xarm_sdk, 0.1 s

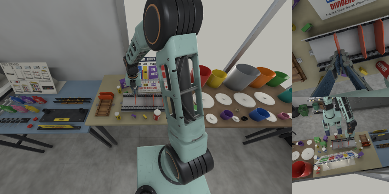R 477 176 908, 0 -1 -100, -6 -100 1, 2. Base. Camera -4 130 1476, 62 -4 -78, -7 -100 0
arm.set_servo_cartesian([476.5, 176.2, 907.5, 179.6, 0.1, -3.3])
arm.set_gripper_position(11)
base.move(0.0, 0.0, 0.0)

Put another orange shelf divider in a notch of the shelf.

arm.set_servo_cartesian([476.4, 177.2, 907.7, 179.5, 0.1, -3.3])
arm.set_gripper_position(0)
